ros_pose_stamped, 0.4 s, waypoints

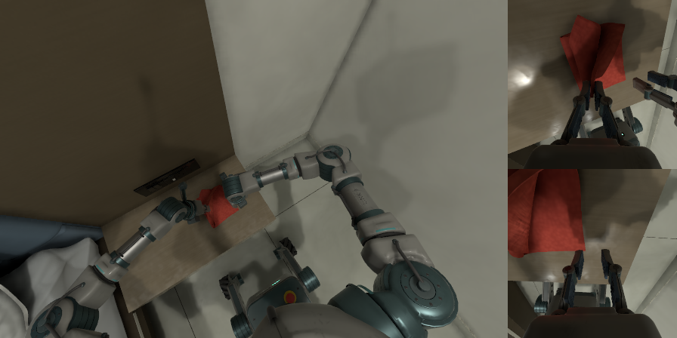R 517 -63 434, -1 -1 -100, 13 -99 0, 30. L 553 72 460, 3 -29 -96, -22 -94 27, 6. Base. Camera 337 -28 1283, 31 -18 -93, -51 -86 0
right_pose: {position: {x: 0.5165, y: -0.0627, z: 0.4344}, orientation: {x: 0.998, y: 0.063, z: -0.007, w: 0.002}}
right_gripper: {position: 0.0305}
left_pose: {position: {x: 0.5532, y: 0.0723, z: 0.4599}, orientation: {x: 0.983, y: -0.107, z: 0.032, w: 0.143}}
left_gripper: {position: 0.0065}
base: {forward: 0.0000, left: 0.0000, turn_left: 0.000}

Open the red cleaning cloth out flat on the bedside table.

right_pose: {position: {x: 0.5166, y: -0.0257, z: 0.3928}, orientation: {x: 0.998, y: 0.062, z: 0.001, w: -0.002}}
left_pose: {position: {x: 0.5524, y: 0.0720, z: 0.4606}, orientation: {x: 0.983, y: -0.107, z: 0.032, w: 0.143}}
left_gripper: {position: 0.0074}
